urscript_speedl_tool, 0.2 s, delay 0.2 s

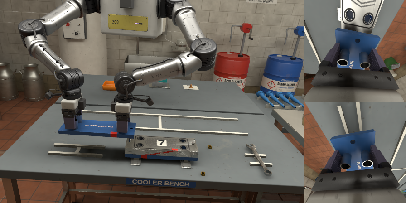R -289 461 855, -1 100 0, 4 0 100, 76. L -89 462 848, 0 100 0, -3 0 -100, 76. Base. Camera 606, 2 39 92, 100 -5 0

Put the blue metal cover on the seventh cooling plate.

speedl(in_tool([-0.194, 0.001, -0.005, -0.02, 0.01, -0.04]), a=5) # right
rq_move(77) # right
speedl(in_tool([0.197, -0.005, -0.006, 0.02, -0.01, -0.02]), a=5) # left
rq_move(77) # left
set_base([0.000, 0.000, 0.00])
